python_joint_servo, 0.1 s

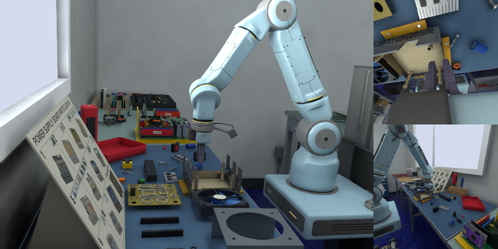R joints 8 21 13 126 -19 39 1, 449 20 75, 0 0 -100, 0 -100 0, 13. Torso joints 457. Base. Camera 693 1067 411, -18 -96 -21, -98 17 6
arm.servo_j([0.139, 0.367, 0.231, 2.196, -0.325, 0.688, 0.025])
arm.gripper.move(0.013)
torso.move(0.457)
base.move(0.000, 0.000, 0.000)

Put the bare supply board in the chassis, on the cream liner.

arm.servo_j([0.156, 0.363, 0.275, 2.153, -0.355, 0.749, 0.037])
arm.gripper.move(0.040)
